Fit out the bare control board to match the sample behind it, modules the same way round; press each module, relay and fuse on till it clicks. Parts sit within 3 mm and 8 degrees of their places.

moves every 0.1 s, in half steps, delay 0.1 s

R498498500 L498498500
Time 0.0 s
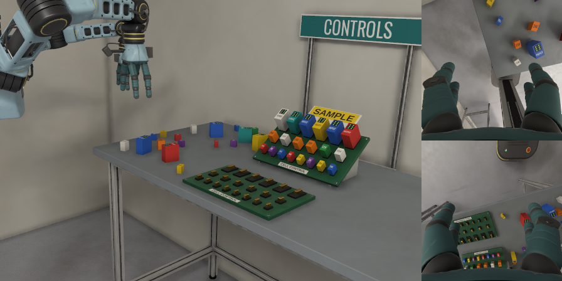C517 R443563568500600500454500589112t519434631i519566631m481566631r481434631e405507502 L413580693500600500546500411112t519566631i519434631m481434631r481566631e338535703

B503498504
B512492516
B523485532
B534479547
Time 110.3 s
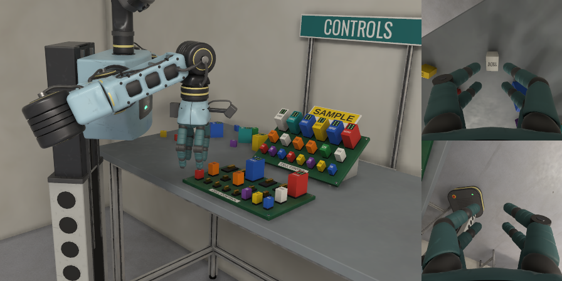C517 R490584479500600500485500401036t518474631i519526631m481526631r481474631e425556451 L481625727500600500594500533035t519525631i519475631m481475631r481525631e412551699

L503530494500498500500e509510505
L502536496
L502528498t500494500i500505501m500505501r500494500
L500518500t500488500i500511501m500511501r500488500
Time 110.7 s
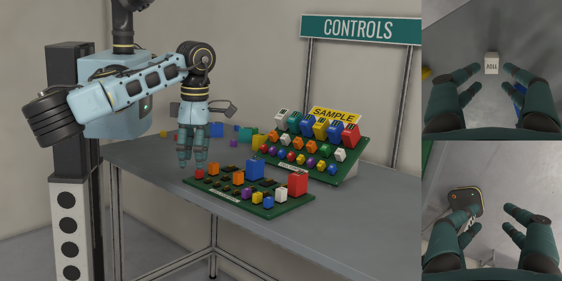C517 R490584479500600500485500401036t518474631i519526631m481526631r481474631e425556451 L481630726500600500594501534033t519524631i519475631m481475631r481524631e414553700

Lt500488500i500511500m500511500r500488500
L498504500t500497499i500505499m500505499r500494499
Lt500489495i500519492m500517492r500482492
Lt500479488i500533481m500530482r500470481
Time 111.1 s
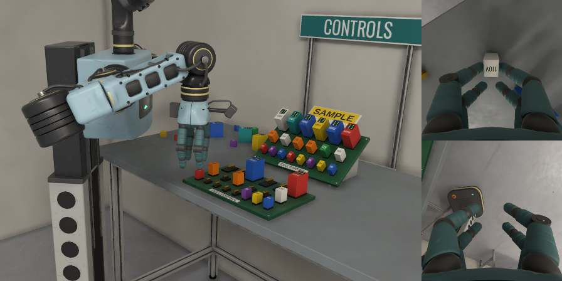C517 R490584479500600500485500401036t518474631i519526631m481526631r481474631e425556451 L481632726500600500594500534018t519516631i519483631m481487630r481512630e414553700

Lt500472485i500540474m500535476r500465475
Lt500474486m500527481r500474481
L498496498t500474486i500540473m500527481r500474481
L500480498
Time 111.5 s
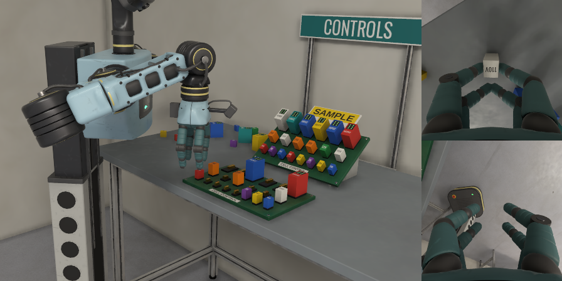C517 R490584479500600500485500401036t518474631i519526631m481526631r481474631e425556451 L481631726500600500594500534015t519515630i519483631m481495626r481504626e414553700

L503462490
L513446465500504500500
L525442433500508500500e491494495
Re500498500 L539446398500516500500e502500500
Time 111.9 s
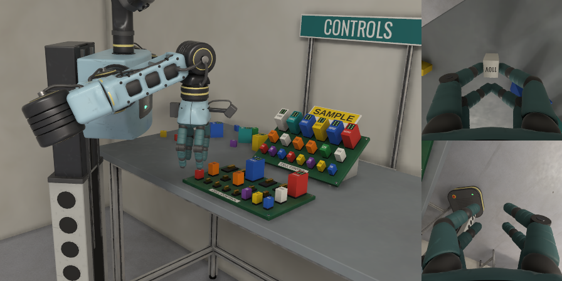C517 R490584479500600500485500401036t518474631i519526631m481526631r481474631e425556451 L483624721500600500595500532015t519515630i519483631m481495626r481504626e412551699

L551456373500524500500e519506508
L559462356500532500500e536502515
L558470350498536500500e548506520
L554474346498538502500
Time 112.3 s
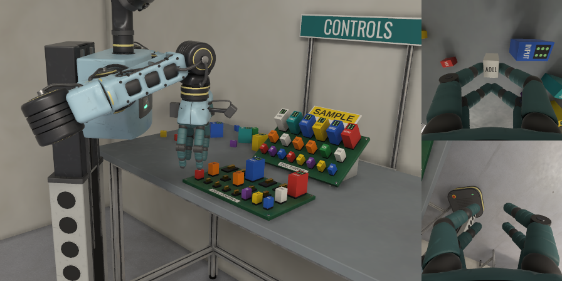C517 R490584479500600500485500401036t518474631i519526631m481526631r481474631e425556451 L492617698500600501599500516015t519515630i519483631m481495626r481504626e417552701

L550476345498540502500
L546478345498540502500
L542480342496540499500
L539482340496540499500
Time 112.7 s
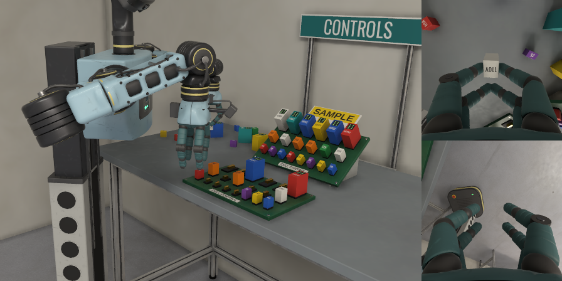C517 R490584479500600500485500401036t518474631i519526631m481526631r481474631e425556451 L501613668499600501599501490015t519515630i519483631m481495626r481504626e433553705

L535484339496540499500
L529484338498540500500
L525486336498540500500
L521488335496540499500e668514449
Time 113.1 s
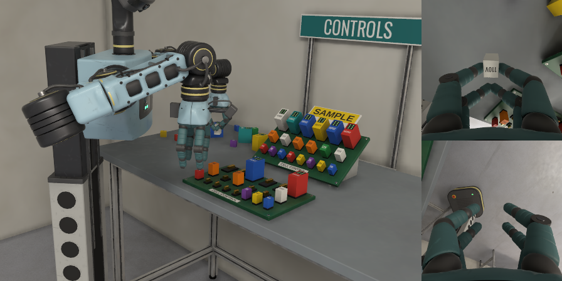C517 R490584479500600500485500401036t518474631i519526631m481526631r481474631e425556451 L506610644499600501595501470015t519515630i519483631m481495626r481504626e459557703

L519490335496540499500
L513490336496540499500
L509492336498538500500
L503496333496538499500
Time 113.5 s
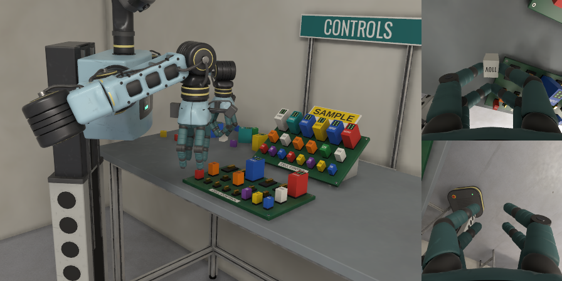C517 R490584479500600500485500401036t518474631i519526631m481526631r481474631e424556451 L509609613498600501584502446015t519515630i519483631m481495626r481504626e486559688

L501500335496538499500e617502362
Re500498500 L498512340496534499500
L497526352496530499500
L497546383496520499500
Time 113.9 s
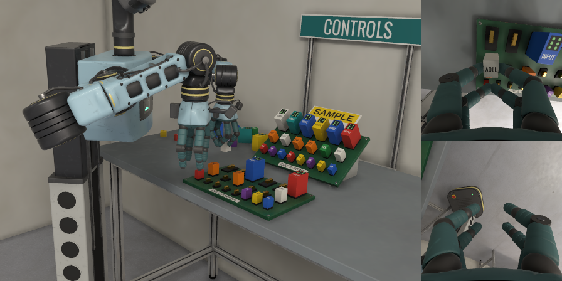C517 R490584479500600500485500401036t518474631i519526631m481526631r481474631e424556451 L509610589498600500573502432015t519515630i519483631m481495626r481504626e504559665

L494562419496512499500
L495562457
L498552484498502498500
L499532496
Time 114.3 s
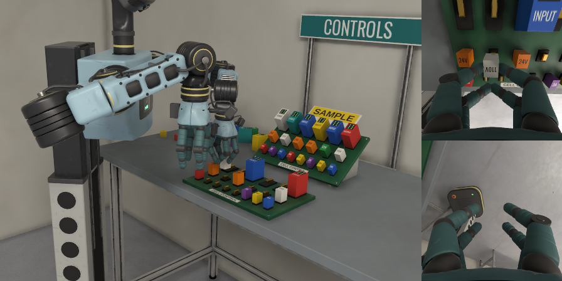C517 R490584479500600500485500401036t518474631i519526631m481526631r481474631e424556451 L508620578498600500569502428015t519515630i519483631m481495626r481504626e507564655

hold
hold
hold
hold
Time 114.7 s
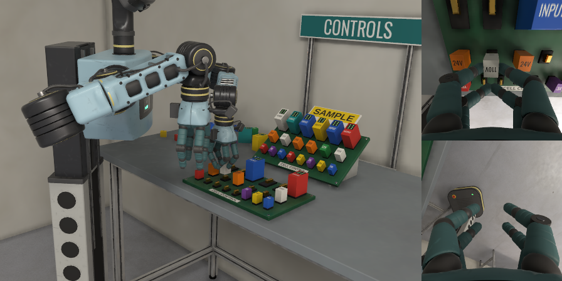C517 R490584479500600500485500401036t518474631i519526631m481526631r481474631e424556451 L508623578498600500569501428015t519515630i519483631m481495626r481504626e507565654

hold
hold
L498498504
hold
L498498504
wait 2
L500504502504500501500
L500508502506500503500t500475487i500541472
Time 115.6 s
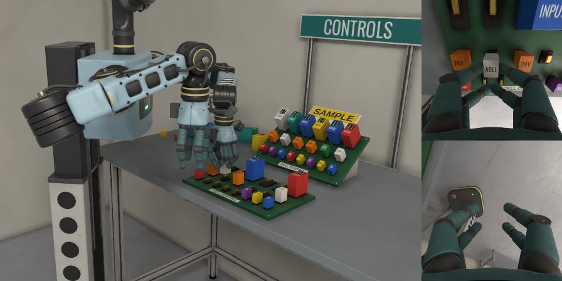C517 R490584479500600500485500401036t518474631i519526631m481526631r481474631e424556451 L508623578498600500569501428015t519515630i519483631m481495626r481504626e507565654

L500510502506500503500
L498510502
L498514502
L498520502
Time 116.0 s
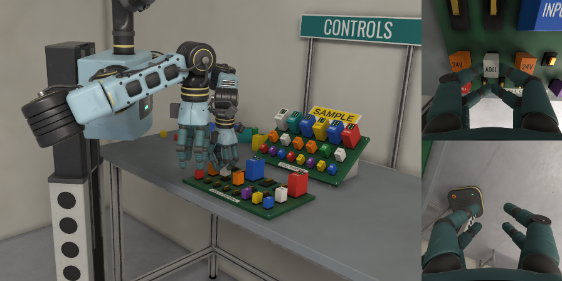C517 R490584479500600500485500401036t518474631i519526631m481526631r481474631e424556451 L508625578497600503569504428015t519515630i519484631m481495626r481504626e507565653

L498526502
L498530504
L498528504
Lt500474486i500540473
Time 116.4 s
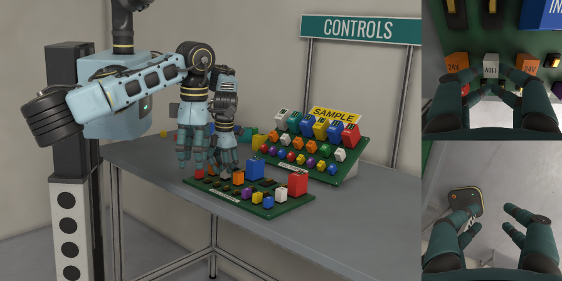C517 R490584479500600500485500401036t518474631i519526631m481526631r481474631e424556451 L508628578498600503569504428015t519515629i519484630m481495626r481504626e507567652

hold
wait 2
L498508504t500486494i500522490m500515492r500486492
L498504504t500500501i500501500m500500501r500500501
L498502504t500502500i500498500m500498500r500502500
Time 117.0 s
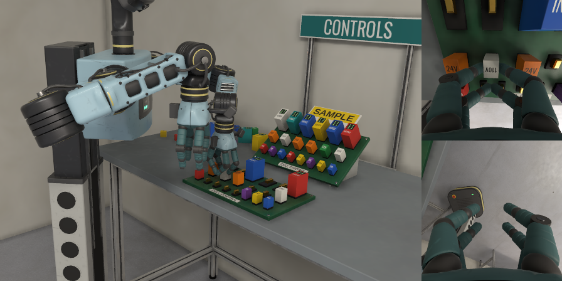C517 R490584479500600500485500401036t518474631i519526631m481526631r481474631e424556451 L509628578498600503569504428017t519515629i519483631m481494627r481505627e507567652

L498498504t500503500i500497500m500497500r500503500
L496482503m500498499
L497460506
L499440520
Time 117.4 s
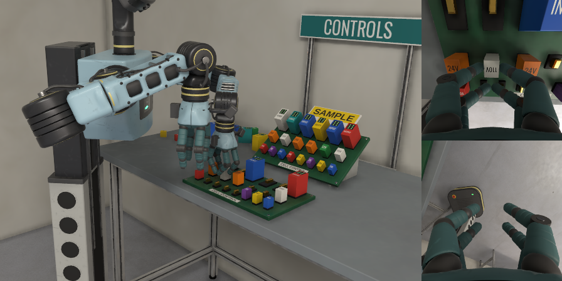C517 R490584479500600500485500401036t518474631i519526631m481526631r481474631e424556451 L508625578497600503569504428023t519519630i519480631m481491627r481508627e507566653

L504430545500496500500t500501500i500499500m500498500r500502500
L509440586500490498500m500494502r500508502
L512456623500482498500t500502501i500498500m500491503r500511503
L515476649500472500500t500503501m500490503r500511503
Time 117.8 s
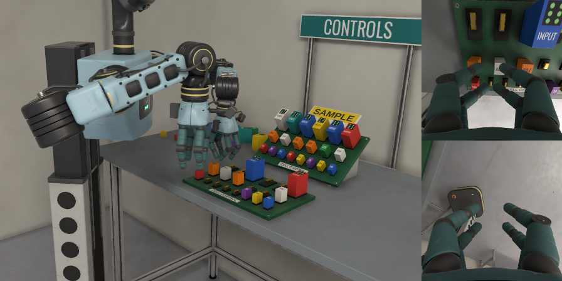C517 R490584479500600500485500401036t518474631i519526631m481526631r481474631e424556451 L511614593498600502574503433026t519520630i519479631m481485629r481515629e504561665

L518490660502466500500m500492502r500508502
L517498664502462500500m500495502r500505502
L517500664502462498500m500497501r500503501
L517502664502460498500m500498501r500502501
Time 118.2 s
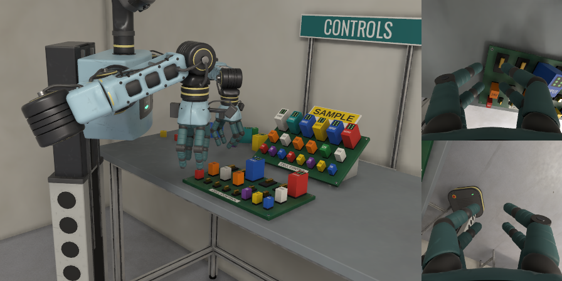C517 R490584479500600500485500401036t518474631i519526631m481526631r481474631e424556451 L514614617498600501586502448028t519522631i519478631m481479630r481521631e487560688

L517502664502460498500
L519502666502460500500
L519502666502460500500
L517504666502460498500
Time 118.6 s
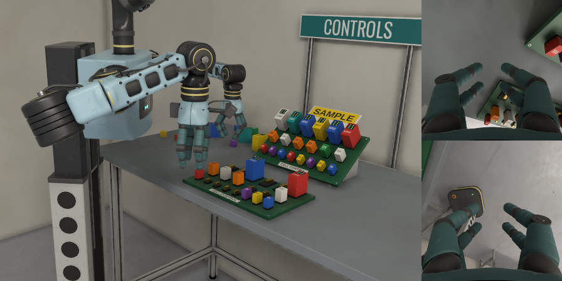C517 R490584479500600500485500401036t518474631i519526631m481526631r481474631e424556451 L518614648498600500596502473028t519522631i519478631m481478631r481522631e467558700

L517504666502460498500
L517504666502460498500
L517504666502460498500
L517504666502460498500
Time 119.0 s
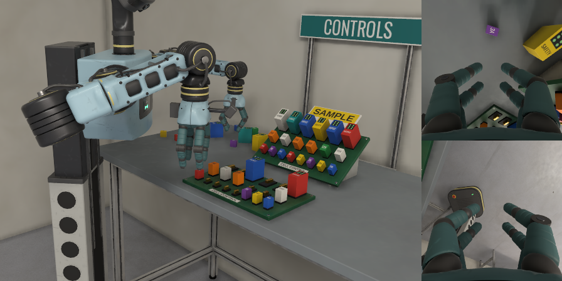C517 R490584479500600500485500401036t518474631i519526631m481526631r481474631e424556451 L522615672499600500600501493028t519522631i519478631m481478631r481522631e453556704

L517504666502460498500
L517506664502460498500
L519506664502460498500
L519506664502460498500
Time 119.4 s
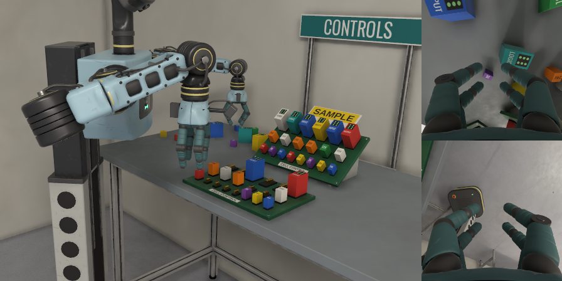C517 R490584479500600500485500401036t518474631i519526631m481526631r481474631e424556451 L525615700499600499599501516028t519522631i519478631m481478631r481522631e450556705

L517508664502460498500
L516514659502464498500
L515522649502472498500
L512536625504480499500e567512484
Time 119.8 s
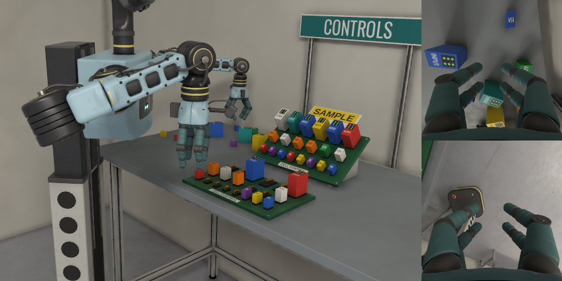C517 R490584479500600500485500401036t518474631i519526631m481526631r481474631e424556451 L529618728500600498593501537028t519522631i519478631m481478631r481522631e458558703

L508548594504488499500
L505548559
L500544530
L498528512
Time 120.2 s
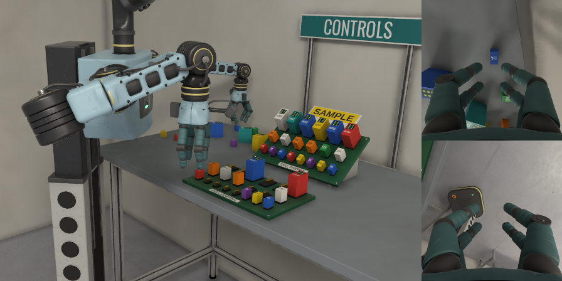C517 R490584479500600500485500401036t518474631i519526631m481526631r481474631e424555451 L531627740500600498591501542028t519522631i519478631m481478631r481522631e467560700

L498514504
hold
hold
hold
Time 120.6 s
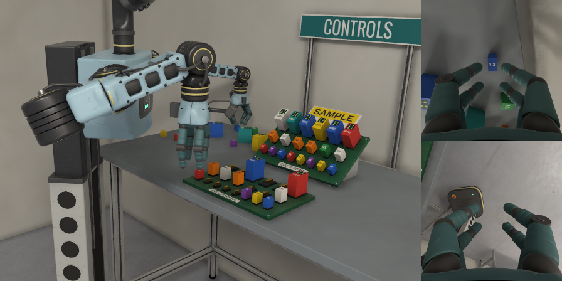C517 R490584479500600500485500401036t518474631i519526631m481526631r481474631e424555451 L531628741500600499591500542028t519522631i519478631m481478631r481522631e467561700

hold
hold
L498498498
L499496496
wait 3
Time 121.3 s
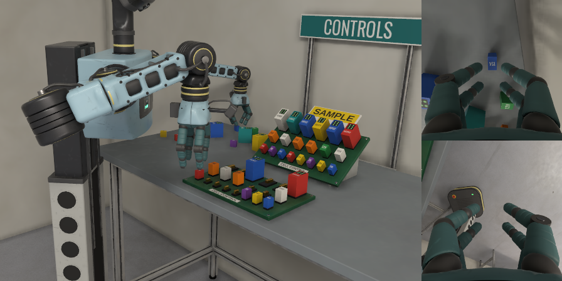C517 R490584479500600500485500401036t518474631i519526631m481526631r481474631e424555451 L531628740500600500591500542028t519522631i519478631m481478631r481522631e467561700

L498516498500498500500
L501530496502496500500
L501534496
L501528496t500495500i500505500m500505500r500494500
L498516498500500500500t500489500i500511500m500511500r500489500
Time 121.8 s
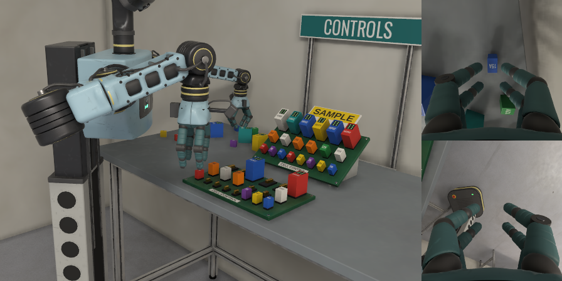C517 R490584479500600500485500401036t518474631i519526631m481526631r481474631e424555451 L531633740500600500590500543027t519521631i519478631m481479631r481521631e468562699

L498508498t500492500i500509500m500508500r500492500
Lt500494498i500510497m500510497r500489496
Lt500487493i500522489m500522489r500477488
Lt500478488i500534479m500532479r500468479
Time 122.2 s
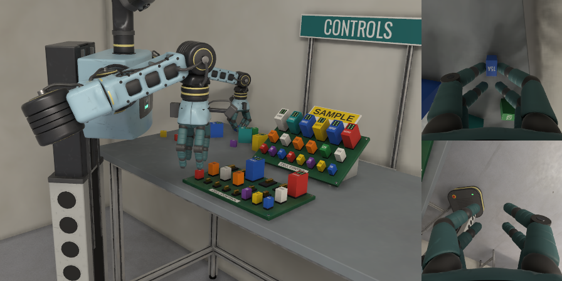C517 R490584479500600500485500401036t518474631i519526631m481526631r481474631e424555451 L531634740500600500590500543012t519514630i519486631m481489630r481511630e468563699

Lt500477488i500534478m500528481r500472481
L498498500r500475483
L498496500
L498478500i500534478
L499458496
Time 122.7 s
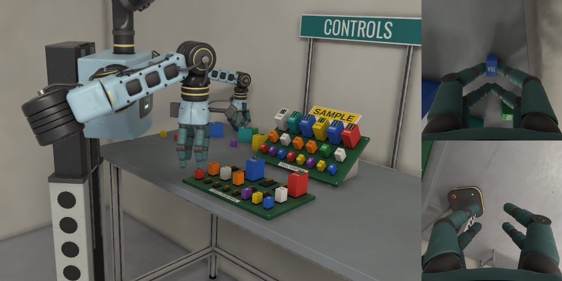C517 R490584479500600500485500401036t518474631i519526631m481526631r481474631e424555451 L531634740500600500590500543010t519512629i519487630m481494627r481504627e468563699

L496428481500502500500
L491410461500506500500
L486414424500512500500
L480432389500518500500
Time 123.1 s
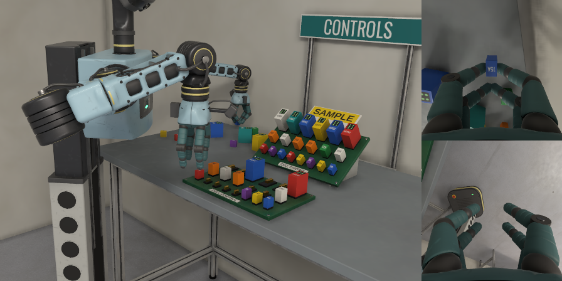C517 R490584479500600500485500401036t518474631i519526631m481526631r481474631e424555451 L531620734500600501591500540010t519512629i519487630m481494627r481504627e461558702

L476458360500526502500
L473478345498532502500
L472492337498536502500
L471498335496536501500
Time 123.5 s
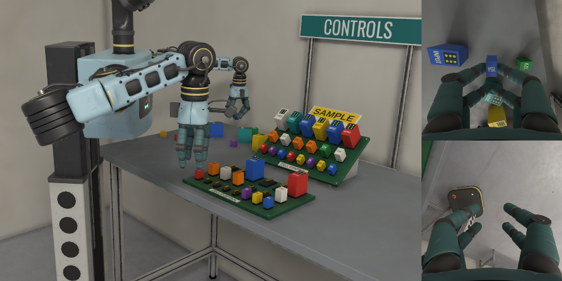C517 R490584479500600500485500401036t518474631i519526631m481526631r481474631e424555451 L527615709500600502597499524010t519512629i519487630m481494627r481504627e450556705

L471500335496536503500
L471500335496536503500
L473500335498536502500
L471502335498538502500
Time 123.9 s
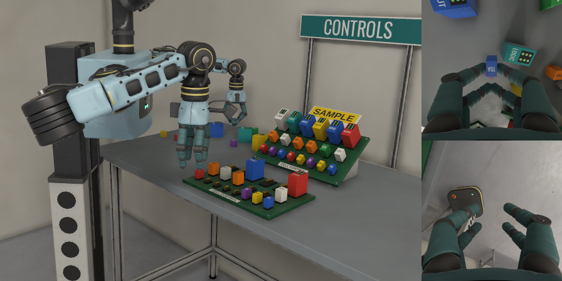C517 R490584479500600500485500401036t518474631i519526631m481526631r481474631e424555451 L522615685500600502600500506010t519512629i519487630m481494627r481504627e449555705

L471500335498538502500
L471500335496538501500
L473500335496536501500e585512481
L473500335496536503500e601510469
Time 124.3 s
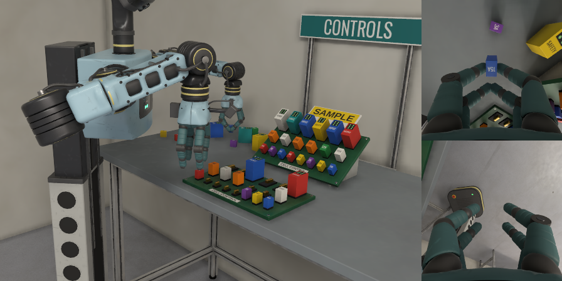C517 R490584479500600500485500401036t518474631i519526631m481526631r481474631e424555451 L517615657500600502599500484010t519512629i519487630m481494627r481504627e460558703

L473500335498536502500e615508454
L471500337498538502500e621510441
L471500335498538502500e627510424
L471500335498536502500
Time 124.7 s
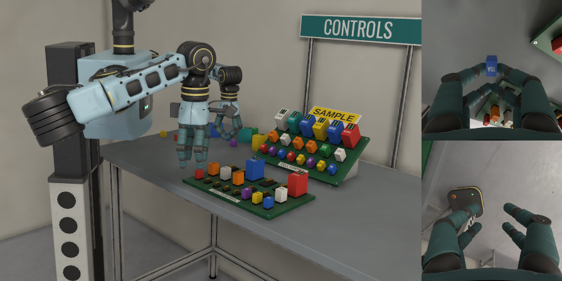C517 R490584479500600500485500401036t518474631i519526631m481526631r481474631e424556451 L512615625499600502592502460010t519512629i519487630m481494627r481504627e480559693

L471500335498536502500
L471500335498536502500
L469500335496536501500
L469500337496536501500
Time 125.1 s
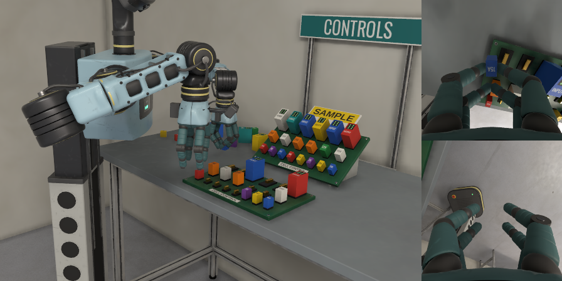C517 R490584479500600500485500401036t518474631i519526631m481526631r481474631e424556451 L508615597498600502581503442010t519512629i519487630m481494627r481504627e500562672

L470504341496530501500e564504347
L471512349498524500500
L476528372498516500500
L480542401496510499500
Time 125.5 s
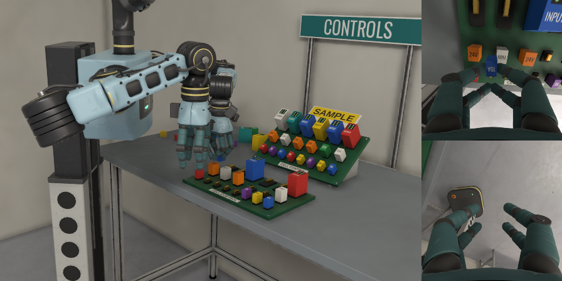C517 R490584479500600500485500401036t518474631i519526631m481526631r481474631e424556451 L503616574498600503572503431010t519512629i519487630m481494627r481504627e509563646

L488546440
L491544473
L495530491
hold
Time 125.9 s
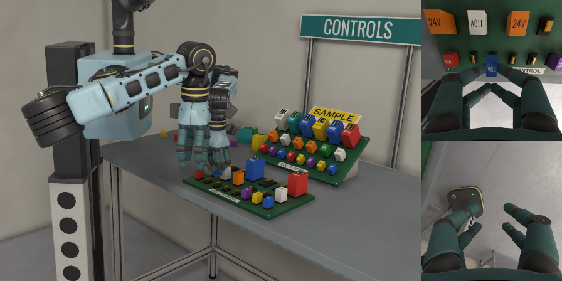C517 R490584479500600500485500401036t518474631i519526631m481526631r481474631e424556451 L502624563498600502570503428010t519512629i519487630m481494627r481504627e509566639

hold
hold
hold
hold
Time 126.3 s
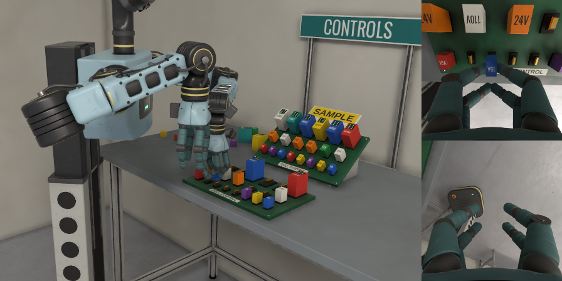C517 R490584479500600500485500401036t518474631i519526631m481526631r481474631e424556451 L501625563498600501570502428010t519512629i519487630m481494627r481504627e509567639

hold
L498500504
L497500506
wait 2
Lt500479490i500535477
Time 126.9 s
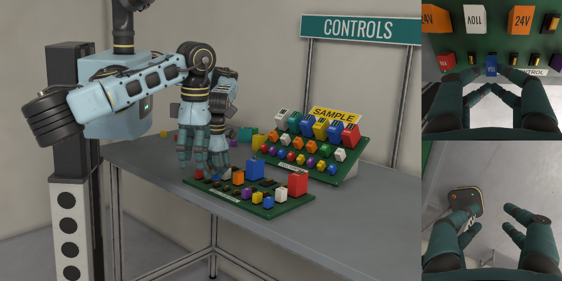C517 R490584479500600500485500401036t518474631i519526631m481526631r481474631e424556451 L501625564498600501570502428010t519512629i519487630m481494627r481504627e509567639

hold
hold
L500504500502502498500
L498510498504502499500
L498518498
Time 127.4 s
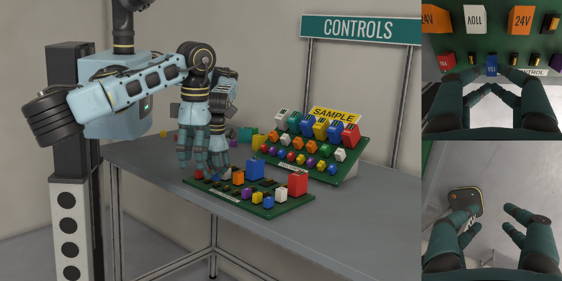C517 R490584479500600500485500401036t518474631i519526631m481526631r481474631e424556451 L501626564498600502569502428010t519513629i519487630m481494627r481504627e509567638

L498524500
L498526502
L499528504500500500500
L499524504
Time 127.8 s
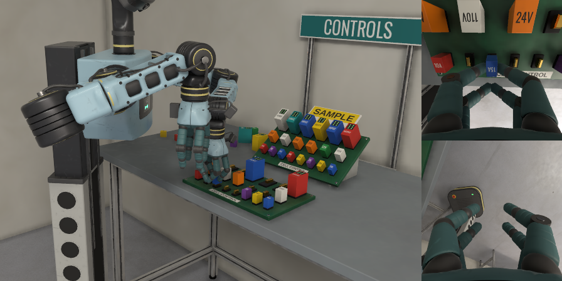C517 R490584479500600500485500401036t518474631i519526631m481526631r481474631e424556451 L501629563499600503569503428009t519513629i519487630m481494627r481504627e509568637

hold
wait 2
L498506502t500489496i500519491m500514493r500487493
L498502502t500501500i500500501m500500501r500501500
L500500502t500502500i500498500m500498500r500502500
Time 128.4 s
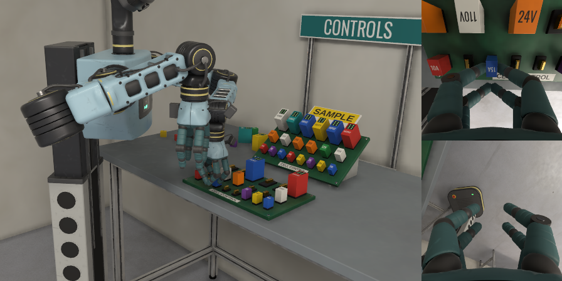C517 R490584479500600500485500401036t518474631i519526631m481526631r481474631e424556451 L501630563499600503569503428011t519513629i519486630m481494628r481505627e509568637

L498496502t500502500i500498500r500502500
L498482502m500499499
L497462506i500501499
L503446523t500513501i500487500m500484502r500516502
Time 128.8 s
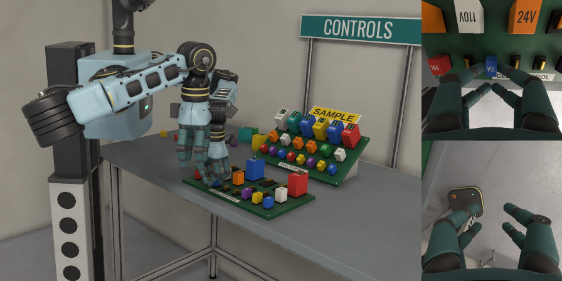C517 R490584479500600500485500401036t518474631i519526631m481526631r481474631e424556451 L501629563498600503569504428015t519515630i519484630m481492627r481507627e509567638

L508438547t500516501i500486501m500481503r500520503
L515446587t500513501m500482503r500519503
L523456622500502500500m500489502r500512502
L528468647i500497500m500494501r500507501
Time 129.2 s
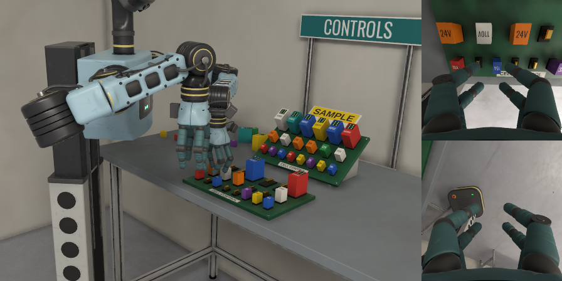C517 R490584478500600500485500401036t518474631i519526631m481526631r481474631e424556451 L504618575499600502569503428043t519530631i519471631m481473631r481526630e508563651

L530474657500504500500m500496500
L536480660
L540484658502504500500
L546486659m500499500
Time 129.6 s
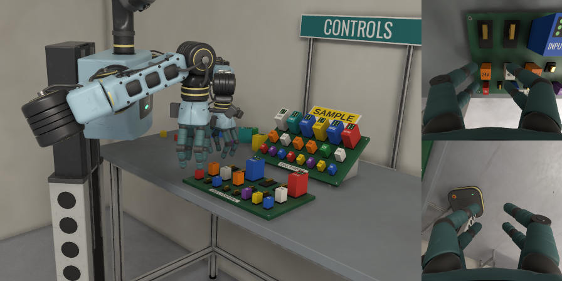C517 R490584479500600500485500401036t518474631i519526631m481526631r481474631e424556451 L511614602499600501568501426045t519530631i519470631m481470631r481530631e497560676

L550488658502504500500
L557490656
L561492653500504500500
L567492652
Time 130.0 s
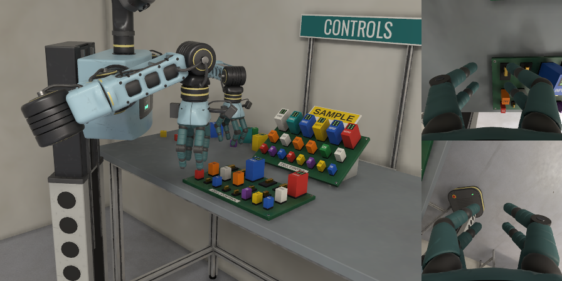C517 R490584479500600500485500401036t518474631i519526631m481526631r481474631e424556451 L521612628499600501566501425045t519530631i519470631m481469631r481530631e481559692

L572494648500504498500
L574496645
L577498639
L576502629502502498500
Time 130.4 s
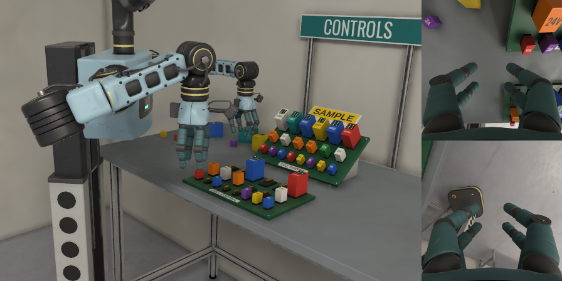C517 R490584479500600500485500401036t518474631i519526631m481526631r481474631e424556451 L534611652499600500565500424045t519530631i519470631m481469631r481530631e473558697

L572508618e508496497
L562518601500502498500
L552526583
L535532557
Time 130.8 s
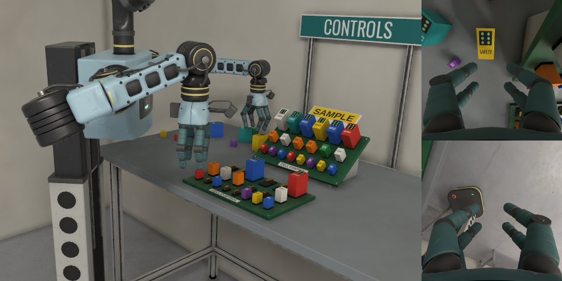C517 R490584479500600500485500401036t518474631i519526631m481526631r481474631e424556451 L545613668499600499564500423045t519530631i519470631m481469631r481530631e474558697

L520532535
L508524515
hold
hold
